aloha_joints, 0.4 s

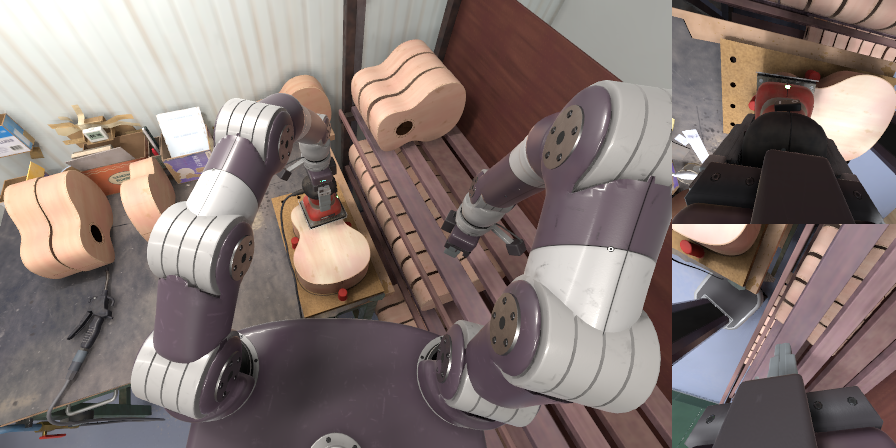R joints 14 3 39 115 0 23 -73, 333 -257 1019, 1 0 -100, 86 -50 1, 0. L joints -15 47 22 67 3 46 -56, 524 55 964, -5 -2 -100, -94 -35 5, 80. Torso joints 800. Base. Camera 10 -1 1660, 52 1 -86, 2 -100 0
[-0.262, 0.817, 0.382, 1.169, 0.047, 0.811, -0.984, 0.85, 0.240, 0.047, 0.676, 2.010, -0.004, 0.401, -1.279, 0.00, 0.800, 0.000, 0.000, 0.000]

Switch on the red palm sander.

[-0.271, 0.627, 0.507, 1.399, 0.034, 0.632, -0.977, 0.74, 0.241, 0.043, 0.676, 2.014, -0.003, 0.400, -1.281, 0.00, 0.800, 0.000, 0.000, 0.000]
